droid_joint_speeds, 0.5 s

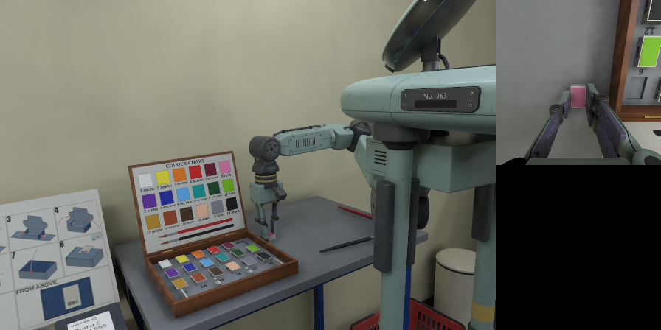R joints 33 108 -76 129 113 -89 92, 509 206 26, 0 0 -100, -11 99 0, 24. Torso joints 575. Base. Camera -354 620 422, 90 -38 -20, -40 -92 -6

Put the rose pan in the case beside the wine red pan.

[-0.08, 0.08, 0.19, -0.15, 0.18, -0.15, 0.01, 0.87, 0.000, 0.000, 0.000, 0.000]
